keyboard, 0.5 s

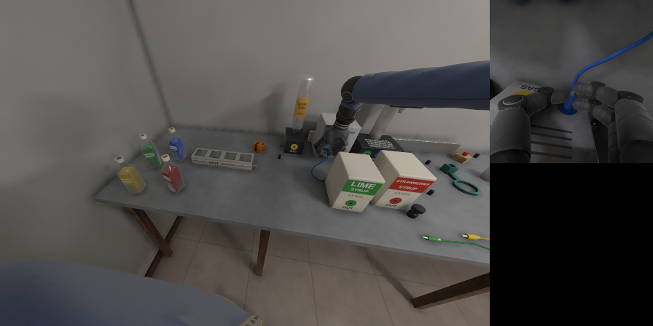R 424 523 684, 0 99 14, -100 0 -1, 5, tips 0 -15 158, 15 12 159, -15 13 160. Base. Head 35 40. Camera 568, 0 65 76, 100 0 0

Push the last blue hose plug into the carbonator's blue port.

> a1 f2 s3 z28 thumb 0 -30 12 index 0 25 7 middle 0 28 8 B 0 0 0.1
